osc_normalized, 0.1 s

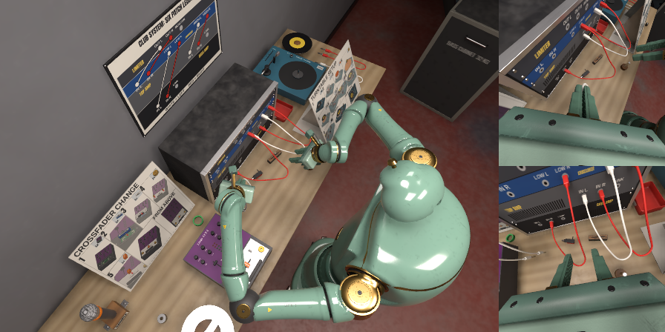R 445 -145 215, 65 0 -76, -1 -100 -1, 36. L 543 92 282, 25 -64 -73, -94 -34 -2, 3. Base. Camera 270 463 1298, 25 -39 -89, -84 -54 0

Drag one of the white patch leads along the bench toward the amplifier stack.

[0.000, 0.000, 0.000, 0.000, 0.000, 0.000, 0.35, -0.085, -0.018, -0.058, 0.012, 0.001, -0.021, 1.00, 0.000, 0.000, 0.000]
